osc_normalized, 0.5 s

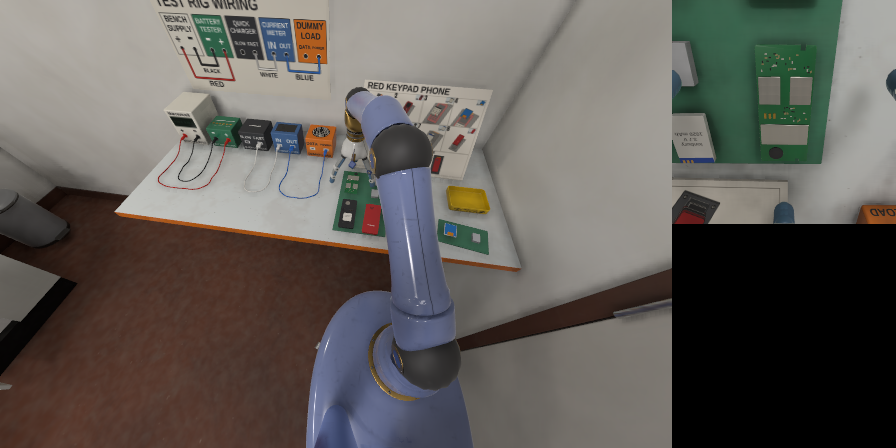R 623 122 58, 0 -1 -100, 59 81 0, 142, tips 0 -81 147, 70 40 147, -70 40 147. Base. Camera 12 155 618, 57 3 -82, 5 -100 0

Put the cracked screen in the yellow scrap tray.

[-0.159, -0.353, 0.123, 0.044, -0.321, 0.001, -0.50, 0.000, 0.081, 0.002, -0.111, -0.066, 0.006, 0.108, -0.059, 0.005, 0.000, 0.000, 0.000]
